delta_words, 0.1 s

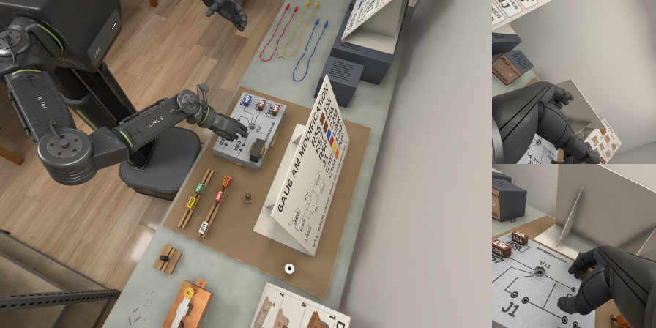R -48 716 445, 24 94 24, 89 -12 -44, 39, tips 13 14 104, 19 65 105, 5 65 105, -8 33 54, -18 33 48. L -68 493 681, -6 -12 -99, -98 -18 8, 81, tips 13 10 103, 18 -89 104, 3 -89 105, -11 -90 102, -24 -88 86. Base. Camera 820, -2 91 41, 100 2 0

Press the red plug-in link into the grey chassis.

R left 18 down 5 near 67 ccw 1 open 1t499500500i500500500m500500500r500501501l500500502 L right 0 tipaway 0 B500500500
